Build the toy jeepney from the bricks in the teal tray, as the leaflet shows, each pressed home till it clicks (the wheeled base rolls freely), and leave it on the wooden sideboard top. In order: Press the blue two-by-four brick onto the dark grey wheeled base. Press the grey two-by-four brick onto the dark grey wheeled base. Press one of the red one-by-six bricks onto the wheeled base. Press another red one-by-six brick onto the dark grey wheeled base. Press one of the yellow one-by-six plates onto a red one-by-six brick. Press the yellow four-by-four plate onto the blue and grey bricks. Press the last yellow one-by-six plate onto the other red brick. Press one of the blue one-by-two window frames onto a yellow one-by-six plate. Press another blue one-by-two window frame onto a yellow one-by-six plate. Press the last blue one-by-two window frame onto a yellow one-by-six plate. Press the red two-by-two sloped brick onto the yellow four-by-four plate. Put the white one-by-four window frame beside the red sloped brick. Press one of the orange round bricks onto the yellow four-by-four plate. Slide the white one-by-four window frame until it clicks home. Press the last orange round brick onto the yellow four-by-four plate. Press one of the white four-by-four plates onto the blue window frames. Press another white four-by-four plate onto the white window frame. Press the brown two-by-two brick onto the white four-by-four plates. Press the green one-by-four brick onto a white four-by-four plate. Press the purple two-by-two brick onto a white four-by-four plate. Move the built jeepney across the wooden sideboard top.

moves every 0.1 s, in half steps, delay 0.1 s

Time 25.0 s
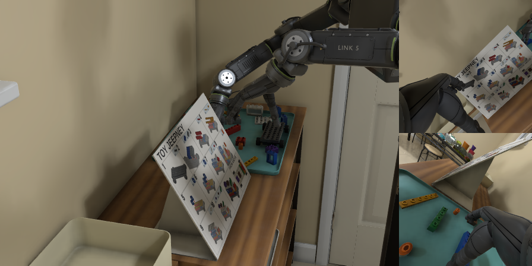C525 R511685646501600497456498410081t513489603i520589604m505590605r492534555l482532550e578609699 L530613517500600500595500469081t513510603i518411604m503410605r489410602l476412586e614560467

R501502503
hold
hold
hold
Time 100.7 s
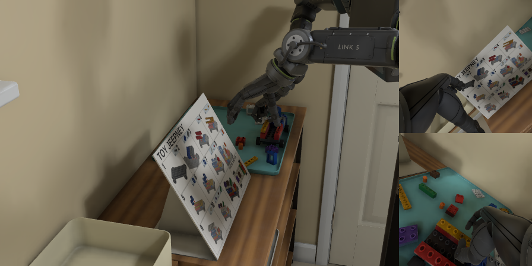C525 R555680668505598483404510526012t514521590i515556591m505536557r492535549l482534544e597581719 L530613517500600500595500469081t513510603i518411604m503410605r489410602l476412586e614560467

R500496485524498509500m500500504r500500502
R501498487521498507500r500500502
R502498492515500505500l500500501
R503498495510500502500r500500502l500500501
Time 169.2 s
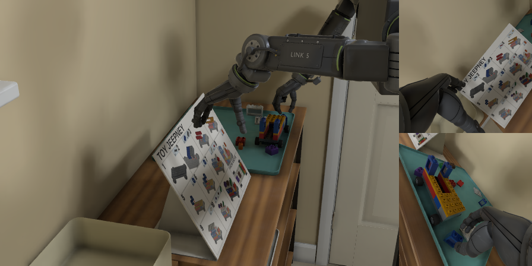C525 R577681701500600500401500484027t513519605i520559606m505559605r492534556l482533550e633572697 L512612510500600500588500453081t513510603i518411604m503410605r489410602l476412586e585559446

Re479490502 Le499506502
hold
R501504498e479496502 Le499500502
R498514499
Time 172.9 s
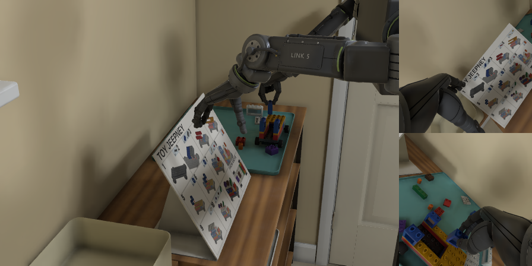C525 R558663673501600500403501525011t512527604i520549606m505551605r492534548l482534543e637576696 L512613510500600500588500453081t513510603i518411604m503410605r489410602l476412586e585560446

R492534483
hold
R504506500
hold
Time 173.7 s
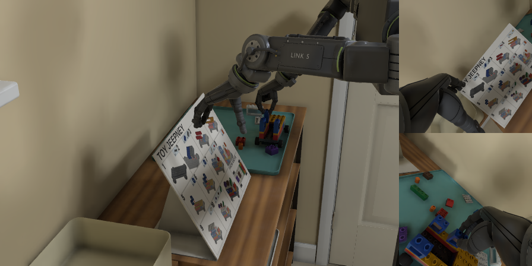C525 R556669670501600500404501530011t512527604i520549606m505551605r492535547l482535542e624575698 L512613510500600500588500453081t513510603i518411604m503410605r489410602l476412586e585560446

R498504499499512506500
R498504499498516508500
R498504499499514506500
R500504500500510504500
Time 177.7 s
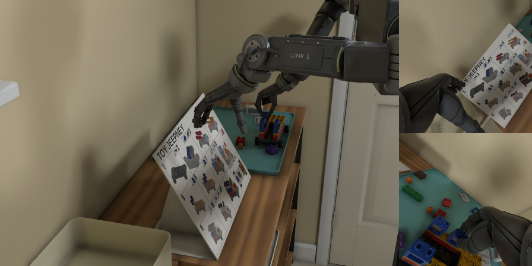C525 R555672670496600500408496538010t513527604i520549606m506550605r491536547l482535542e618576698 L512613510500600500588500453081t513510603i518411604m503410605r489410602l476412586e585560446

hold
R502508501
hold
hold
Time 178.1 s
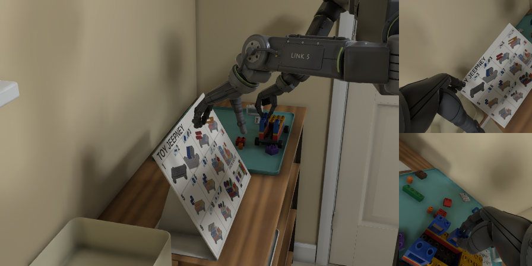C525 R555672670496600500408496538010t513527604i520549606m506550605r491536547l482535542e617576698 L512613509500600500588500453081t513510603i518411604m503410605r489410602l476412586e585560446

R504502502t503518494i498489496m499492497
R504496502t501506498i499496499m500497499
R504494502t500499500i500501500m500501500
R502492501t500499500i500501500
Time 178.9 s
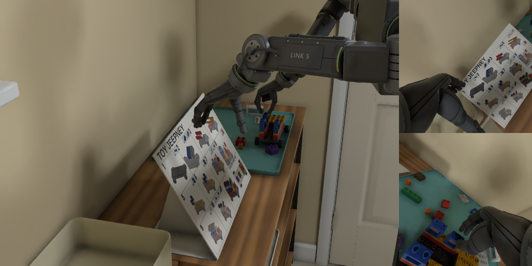C525 R555668670496600500408497538016t512524604i520552606m506553605r491536547l482535542e622575698 L512613510500600500588500453081t513510603i518411604m503410605r489410602l476412586e585560446

R416468562501490498500r500499505l500499503
R403480572501490498500l501498504
R397490576501490498500i500501500r500500502l500499504e440500496
R398496576501490498500r500500502e434508494 Le498504499
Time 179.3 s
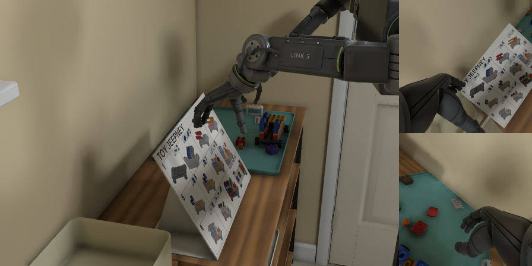C525 R540663682498600499405498533026t512520604i520559605m506558605r491534552l482533546e620574698 L512613510500600500588500453081t513510603i518411604m503410605r489410602l476412586e585560446

R398502576501490498500l500500502
R402510574501488498500r500500502
R404526570501490498500r500500502l501500502
R412544567503490499500
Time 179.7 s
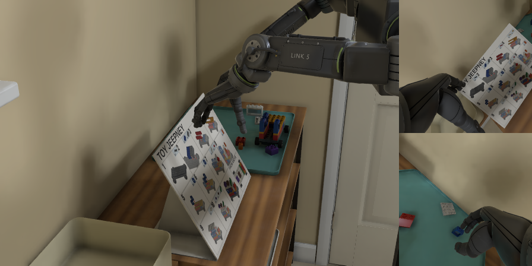C525 R522664695500600499403500526027t512520604i520559605m506559605r491534554l482533549e607576697 L512612510500600500588500453081t513510603i518411604m503410605r489410602l476412586e586560446

R430564551e404542460
R452574537504496502500e426560459
R477572520502498501500
R493558510
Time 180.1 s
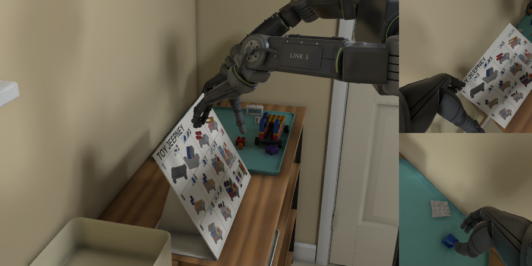C525 R510675704501600499402501522027t512520604i520559605m506559605r491534555l482533550e590582691 L512613510500600500588500453081t513510603i518411604m503410605r489410602l476412586e586560446

R502536505
hold
hold
hold
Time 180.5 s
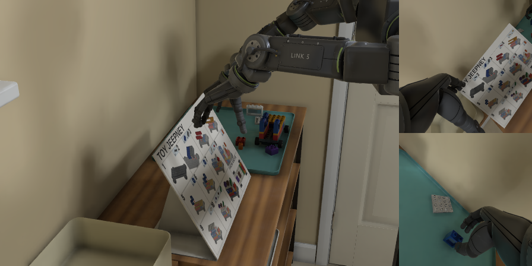C525 R509681705500600500402500522027t512520604i520559605m506559605r491534555l482533550e587588688 L512612510500600500588500453081t513510603i518411604m503410605r489410602l476412586e586560446

hold
R499510497
R499520497502498501500
R499524497
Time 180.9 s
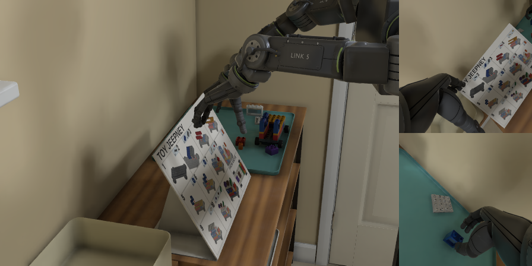C525 R509682705500600500402500522027t512520604i520559605m506559605r491534555l482533550e586589687 L512613510500600500588500453081t513510603i518411604m503410605r489410602l476412586e586560446

R501522498
R503514499
hold
hold
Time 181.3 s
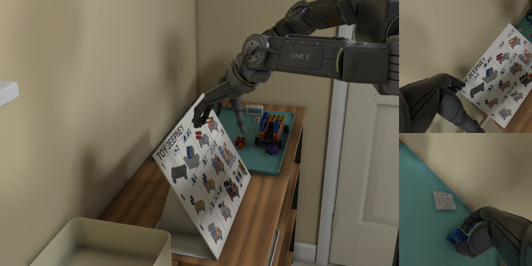C525 R509686705500600500402500521027t512520604i520559605m506559605r491534555l482533550e585593685 L512613510500600500588500453081t513510603i518411604m503410605r489410602l476412586e586560446

hold
Rt500505500i500495500m500495500
hold
Rt500505500i500495500m500495500
Rt500504500i500494500m500495500
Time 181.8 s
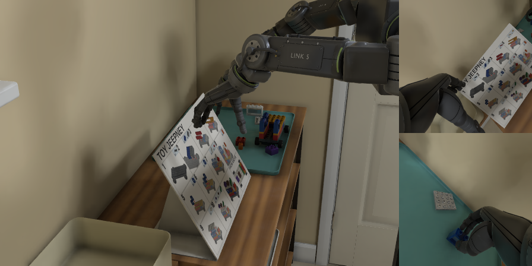C525 R509686705500600501402500521018t512524604i520555605m506554605r491534555l482533550e585593685 L512613510500600500588500453081t513510603i518411604m503410605r489410602l476412586e586560446

Rt500504500i500495500m500495500
Rt500504500i500494500m500495500
Rt500503499i500498499m499498499
Rt501510497i499496498m499496498r500500499l500500499
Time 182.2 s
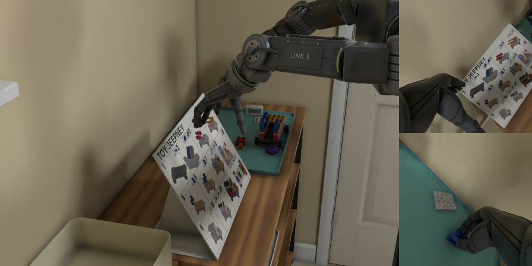C525 R509686705500600501402500521013t512525605i520550606m506550606r491534555l482533550e585593685 L512613510500600500588500453081t513510603i518411604m503410605r489410602l476412586e586560446

Rt502516494i499494497m499494496r500500498l500500498
Rt502517494i498492497m500493496l501500498
R501486498m500492496r500500498l501500498
R501468498r500500498l501500498
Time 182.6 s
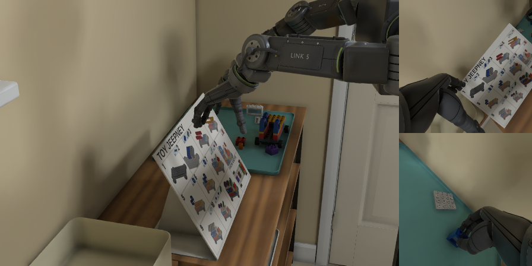C525 R509686705500600501402500521011t513527604i520551605m505550605r491534553l482533548e585593685 L512613510500600500588500453081t513510603i518411604m503410605r489410602l476412586e586560446

R503440497i499491497m499492497r500500498
R509410495r500500498l500500498
R521390488500502500500
R540384476t501516495r500500498l500500498
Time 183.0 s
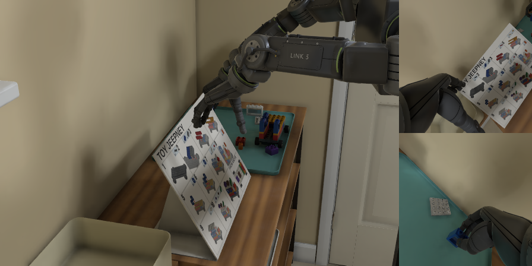C525 R509675705500600501402500521011t513527604i520550605m505550605r492534551l483533546e588586689 L512613510500600500588500453081t513510603i518411604m503410605r489410602l476412586e586560446

R561398460498504499500
R582420446498504499500r500501498l500501498
R599448434498504499500
R608472429498504499500
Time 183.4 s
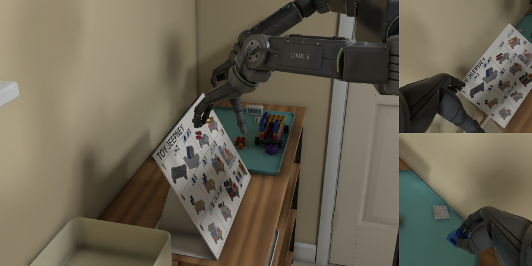C525 R520658698500600501403500523011t512527604i520550605m505550605r492535549l482533544e604576696 L512613510500600500588500453081t513510603i518411604m503410605r489410602l476412586e586560446

R611490426498504499500r500501499l500501499
R611498426498504499500
R611500426498504499500
R613500427498504499500
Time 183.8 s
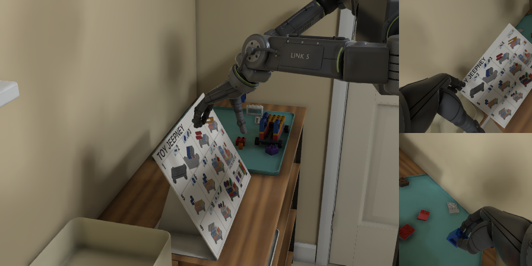C525 R539656685499600501403499526011t512527604i520550605m505550605r492536548l482534543e621573698 L512613510500600500588500453081t513510603i518411604m503410605r489410602l476412586e586560446

R614506425498504499500
R613512427498506499500
R601528434e536500494 Le497500501
R579550448499504497500e500508500
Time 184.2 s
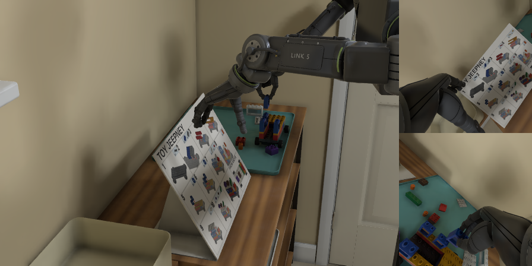C525 R558657672499600501404499529011t512527604i520550605m505550605r492536548l482534543e633571697 L512613510500600500588500453081t513510603i518411604m503410605r489410602l476412586e585560446

R553560467e467512505
R527560484e451512506
R511544494
hold
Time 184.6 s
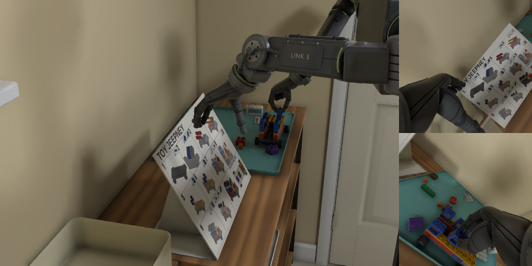C525 R567667666500600500405500530011t512527604i520550605m505550605r492536548l482534543e630572698 L512613510500600500588500453081t513510603i518411604m503410605r489410602l476412586e585560446

R504506500500500500500
hold
hold
hold
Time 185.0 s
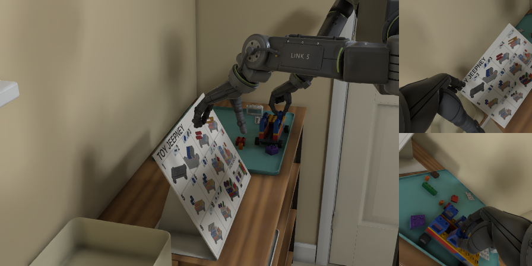C525 R567669666500600500405500530011t512527604i520550605m505550605r492536548l482534543e628573698 L512613510500600500588500453081t513510603i518411604m503410605r489410602l476412586e585560446

R498502499503500499500
R496506498504500500500
R498508499
R501508498
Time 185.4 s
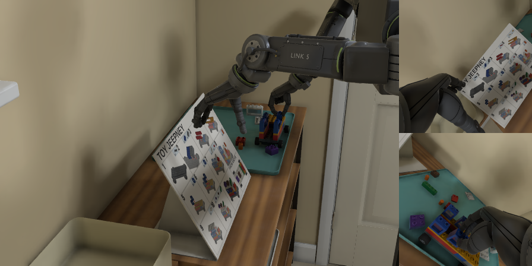C525 R566670666500600502405500530011t512527604i520550605m505550605r492536548l482534543e627573698 L512613510500600500588500453081t513510603i518411604m503410605r489410602l476412586e585560446

R503506499
R503506499
R502506501
hold
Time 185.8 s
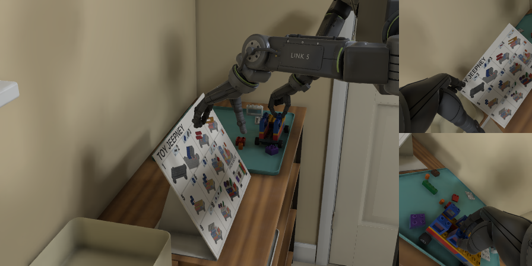C525 R566671666500600502405500530011t512527604i520550605m505550605r492536548l482534543e625574698 L512613510500600500588500453081t513510603i518411604m503410605r489410602l476412586e585560446

hold
hold
R502498501
R502494501
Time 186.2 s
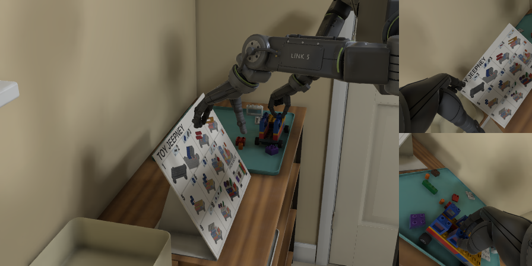C525 R566671666500600502405500530011t512527604i520550605m505550605r492536548l482534543e625574698 L512613509500600500588500453081t513510603i518411604m503410605r489410602l476412586e585560446

hold
R504498502499500502500
hold
R504502502
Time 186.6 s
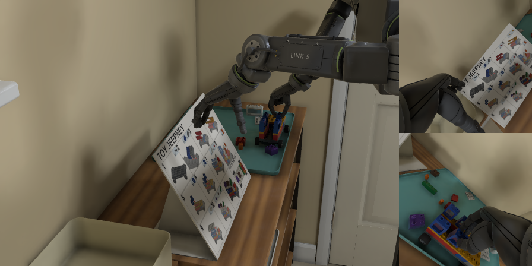C525 R566671666500600502405499530011t512527604i520550605m505550605r492536548l482534543e626574698 L512613510500600500588500453081t513510603i518411604m503410605r489410602l476412586e585560446

R502502501
R501504498
R501504498
R501504498
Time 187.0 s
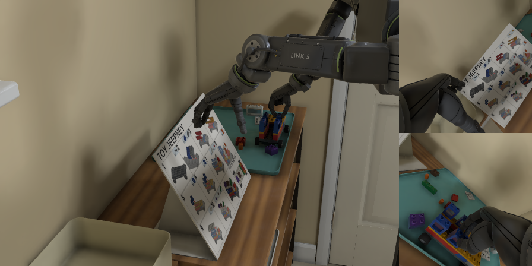C525 R566671666500600502405499530011t512527604i520550605m505550605r492536548l482534543e625574698 L512613510500600500588500453081t513510603i518411604m503410605r489410602l476412586e585560446

hold
hold
hold
R502506501t503522491i498489496m500490495l500501500
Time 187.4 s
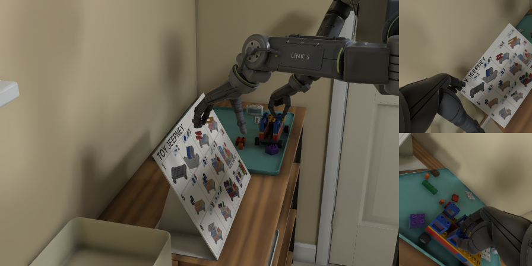C525 R566671666500600502405499530011t512527604i520550605m505550605r492536548l482534543e625574698 L512613509500600500588500453081t513510603i518411604m503410605r489410602l476412586e585560446

R502510501t503524490m500489495r500501499
R502512501m499489495
R502512501i498488496
hold
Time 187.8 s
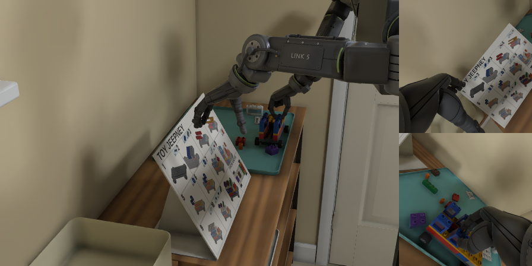C525 R566672666500600502405499530010t512528604i520550605m506550605r492537547l481535543e624575698 L512613509500600500588500453081t513510603i518411604m503410605r489410602l476412586e585560446

hold
hold
hold
R501502503t502518493i498491497m500492497
